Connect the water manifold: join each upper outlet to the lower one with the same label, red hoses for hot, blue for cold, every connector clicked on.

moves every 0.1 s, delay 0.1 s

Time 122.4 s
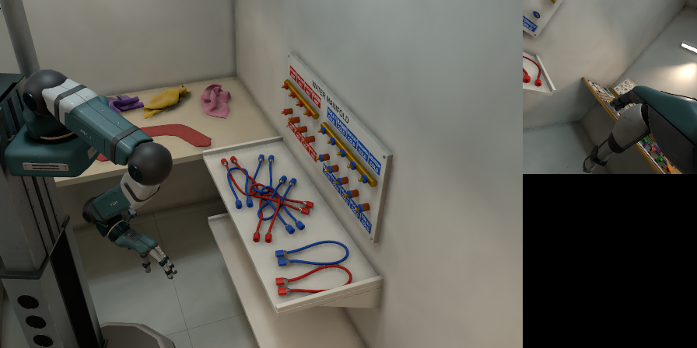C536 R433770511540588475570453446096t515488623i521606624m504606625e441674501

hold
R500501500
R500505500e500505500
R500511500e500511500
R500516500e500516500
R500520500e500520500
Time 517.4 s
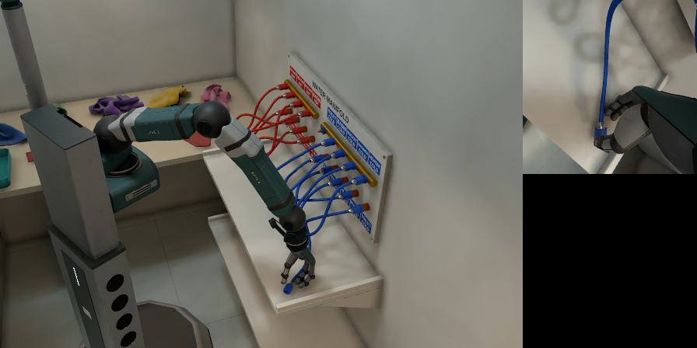C536 R526807536461586468582548531043t514518624i522575626m504576626e470681560

hold
hold
R498490500498501495500m500499499
R496476501496503487500
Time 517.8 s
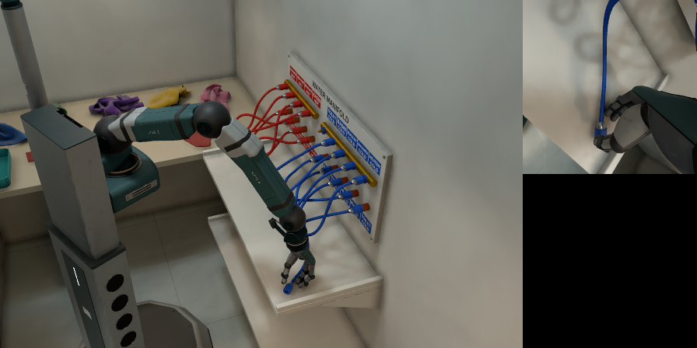C536 R526807536462587468582548531041t515519624i521575626m504575626e470681560

R494476502494505479500
R492488502492506473500
R491499502492507469500
R491502502492507467500
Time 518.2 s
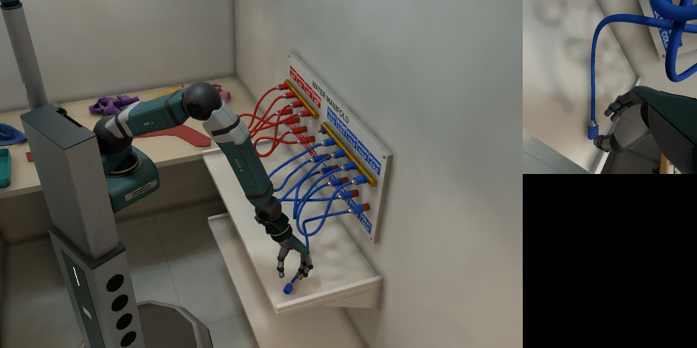C536 R524800536489592462596521521040t515519624i521575626m504574625e465668562

R494501501494504475500
R497500500
R500500500499500497500
hold
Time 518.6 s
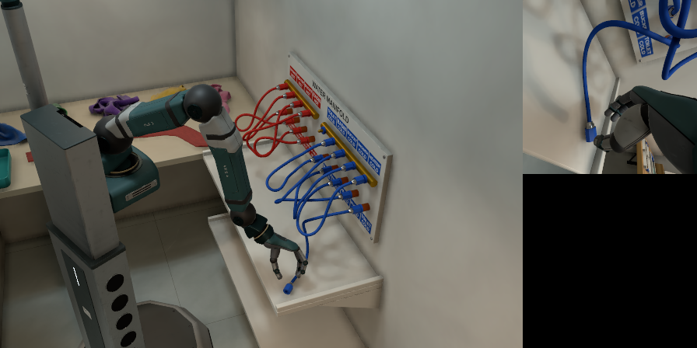C536 R523800537512589456599494515040t515519624i521575626m504574625e465669561

hold
hold
hold
R500500493509510501500t500505500i500494500m500496501
R500499488518519502500
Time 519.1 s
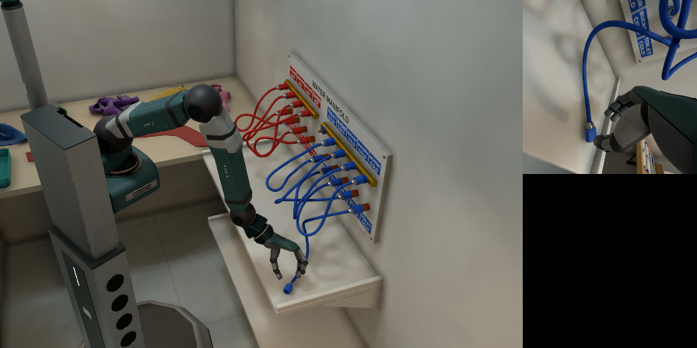C536 R523801537511589457599494514040t515519624i521574626m504574625e465669561

R500499486520523502500m500495500
R499499487518521502500t500508499i499493499
R499499490513516501500t500501500i500500499
R499499493509512501500i500501500
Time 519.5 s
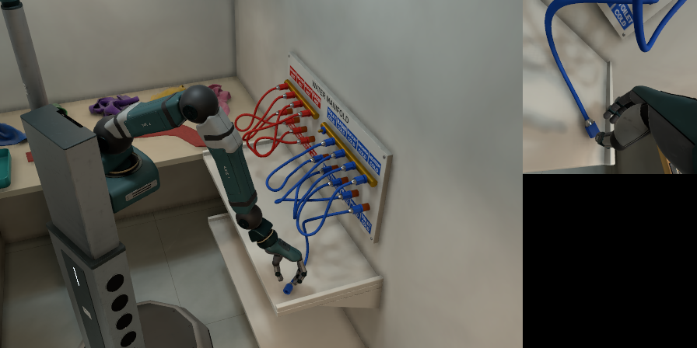C536 R522801532499598481598497482026t515527624i521566625m504569625e463668558

R500500496
R500500498501502500500
hold
R499500500500500500500
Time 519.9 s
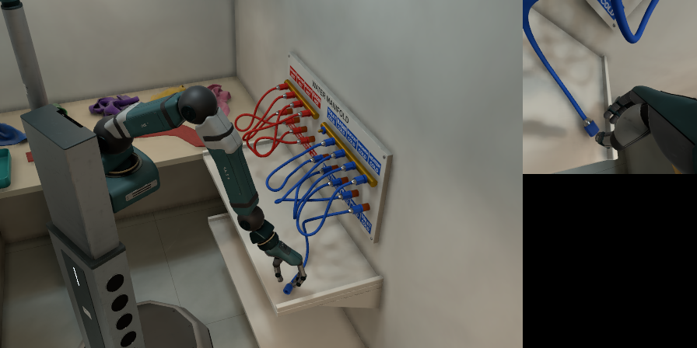C536 R522801531497599487597499474029t515525624i521569626m504569625e462668557

hold
R500500500
R501507502
R503519506500499500500
R503525507
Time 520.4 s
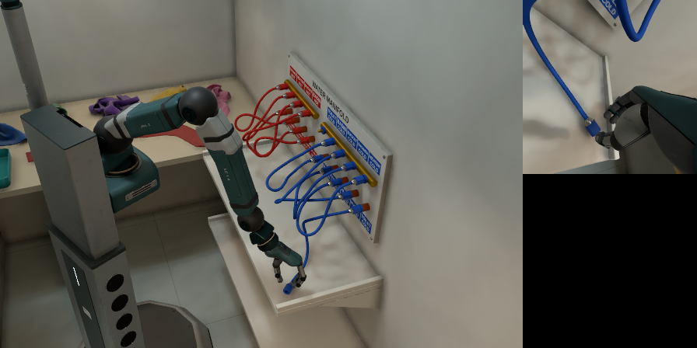C536 R522803532497599487597499474029t515525624i521569626m504569625e463668557

R503522505500499500500
R501513503
R500505501
hold
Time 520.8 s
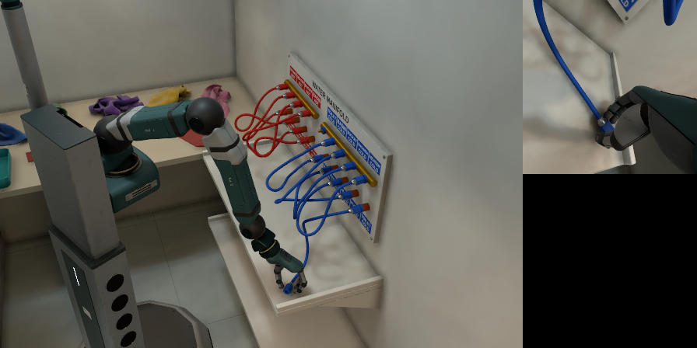C536 R523810533497599487597499476029t515525624i521569626m504569625e466676556

hold
Rt500508500i500493500m500493500
Rt500513500i500489500m500487500
Ri500489500
Rt500512499i500488499m501491500
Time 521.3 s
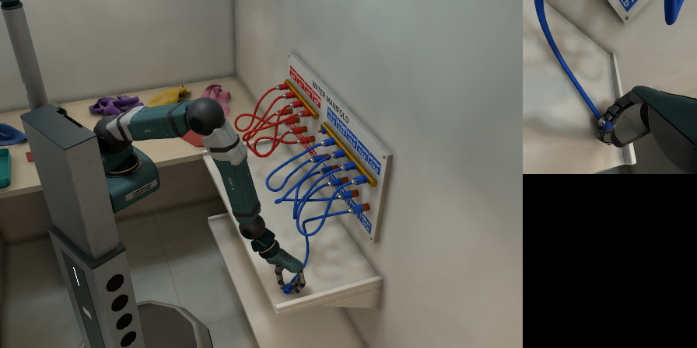C536 R523810533498599487597499476018t515530625i521564627m504562626e466676556

Rt501519496i499487497m501488497
Rt501527493i499484496m501484495
Rt502534489
Rt501536487
Rt500536487
